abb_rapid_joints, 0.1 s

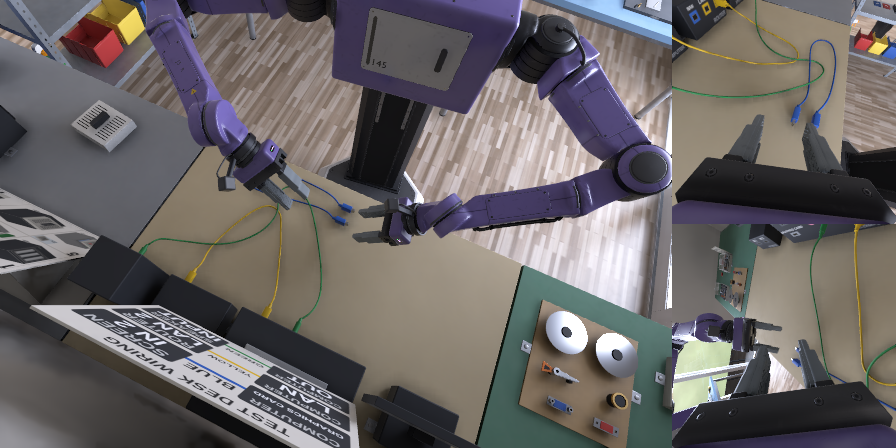R joints 70 77 103 123 104 54 -2, 449 -146 178, 16 77 -62, 37 -63 -68, 40. L joints 82 50 74 117 91 32 -44, 418 7 69, 5 -75 -66, -100 -4 -3, 55. Torso joints 738. Base. Camera 777 -4 869, -39 -6 -92, -29 96 6
T_ROB_R: MoveAbsJ [70.0,77.0,103.3,122.6,104.4,54.5,-2.1], vmax, fine, tool0;
T_ROB_R: g_MoveTo 40.5;
T_ROB_L: MoveAbsJ [81.6,50.3,73.7,117.5,91.4,32.0,-44.0], vmax, fine, tool0;
T_ROB_L: g_MoveTo 54.6;
Set_torso [738.4];
Set_base [0.0,0.0,0.0];

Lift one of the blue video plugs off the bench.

T_ROB_R: MoveAbsJ [66.3,84.9,104.4,123.6,124.0,64.2,-25.6], vmax, fine, tool0;
T_ROB_L: MoveAbsJ [78.3,43.0,76.6,112.2,99.7,36.9,-57.1], vmax, fine, tool0;
Set_base [0.1,0.0,0.0];
